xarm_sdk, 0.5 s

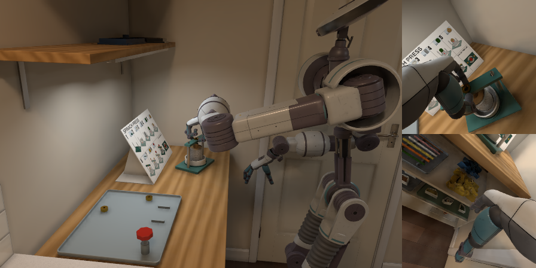R 231 -385 752, -10 -6 -99, 99 -14 -9, 119, tips 21 -14 152, 30 130 154, 6 130 155. L 596 -303 1002, 1 0 -100, -92 39 -1, 13, tips 24 -35 133, 26 -81 135, 8 -56 79. Base. Camera 454 1233 1555, 7 -95 -31, -100 -8 3
right.set_servo_cartesian([231.2, -385.2, 751.9, -175.1, 4.2, 82.0])
right.set_gripper_position(850)
right.move_thumb(21.4, -13.6, 151.9)
right.move_index(29.9, 129.6, 153.6)
right.move_middle(5.8, 130.3, 154.5)
left.set_servo_cartesian([596.5, -303.1, 1002.0, -179.6, 0.1, -113.0])
left.set_gripper_position(95)
left.move_thumb(24.4, -34.5, 133.2)
left.move_index(26.0, -81.1, 135.3)
left.move_middle(8.4, -55.5, 78.7)
base.move(0.0, 0.0, 0.0)

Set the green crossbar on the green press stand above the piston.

right.set_servo_cartesian([231.8, -385.2, 752.3, -175.1, 4.2, 82.0])
right.move_thumb(21.2, -13.5, 151.9)
right.move_index(30.0, 129.5, 153.6)
right.move_middle(5.7, 130.2, 154.5)
left.set_servo_cartesian([596.6, -302.9, 1011.0, -179.7, 0.0, -113.0])
left.set_gripper_position(115)
left.move_thumb(24.4, -33.4, 133.3)
left.move_index(25.8, -83.1, 135.3)
left.move_middle(8.4, -55.6, 78.7)
base.move(0.0, 0.1, 0.0)
